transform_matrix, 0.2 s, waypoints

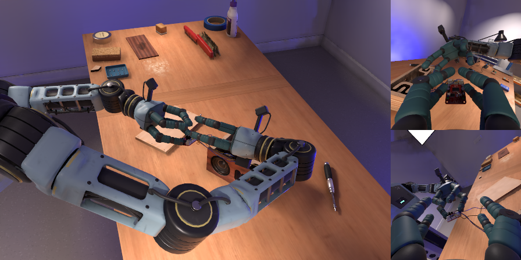R 440 -379 193, 9 99 -10, 75 -14 -64, 86, tips 19 -51 131, 19 51 131, -19 51 131, -19 -52 131. L 421 -325 184, -8 -99 -7, -97 6 23, 4, tips 19 11 129, 19 -9 129, -19 -23 132, -19 22 132. Camera -202 -676 779, 68 35 -64, 47 -88 2
right matrix: 0.649 0.755 0.095 0.440 0.014 -0.137 0.991 -0.379 0.761 -0.642 -0.099 0.193; gripper: 0.086; thumb: 0.019 -0.051 0.131; index: 0.019 0.051 0.131; middle: -0.019 0.051 0.131; ring: -0.019 -0.052 0.131
left matrix: 0.228 -0.970 -0.081 0.421 -0.085 0.063 -0.994 -0.325 0.970 0.234 -0.069 0.184; gripper: 0.004; thumb: 0.019 0.011 0.129; index: 0.019 -0.009 0.129; middle: -0.019 -0.023 0.132; ring: -0.019 0.022 0.132

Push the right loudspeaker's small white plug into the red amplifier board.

right matrix: 0.751 0.650 0.114 0.440 -0.005 -0.167 0.986 -0.380 0.660 -0.741 -0.122 0.190; gripper: 0.066; thumb: 0.019 -0.040 0.131; index: 0.019 0.040 0.131; middle: -0.019 0.040 0.131; ring: -0.019 -0.041 0.131
left matrix: 0.228 -0.970 -0.081 0.421 -0.086 0.063 -0.994 -0.325 0.970 0.234 -0.069 0.184; index: 0.019 -0.010 0.129; middle: -0.019 -0.009 0.128; ring: -0.019 0.008 0.128
